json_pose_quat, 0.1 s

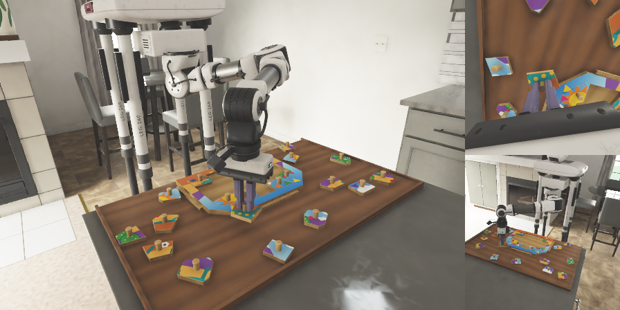R 794 -140 990, 0 1 -100, -88 -48 0, 13. Base. Camera 1248 -471 1358, -76 51 -40, 57 82 -4
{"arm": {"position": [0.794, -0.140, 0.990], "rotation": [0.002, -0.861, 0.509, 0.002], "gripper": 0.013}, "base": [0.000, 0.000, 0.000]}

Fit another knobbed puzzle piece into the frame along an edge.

{"arm": {"position": [0.741, -0.123, 1.002], "rotation": [0.001, -0.908, 0.420, 0.003], "gripper": 0.008}}
